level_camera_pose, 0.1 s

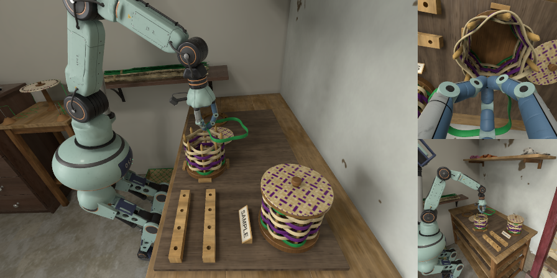R -45 374 633, 5 100 0, 38 -2 92, 0, tips 0 -7 146, 6 3 146, -9 5 146. Base. Camera 591, -5 56 82, 100 9 0
R489594408505600500538498592000t500500500i500500500m500500500 B500500500

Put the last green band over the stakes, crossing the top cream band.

R478594415505600500551498586000t500511494i487495493m515489490
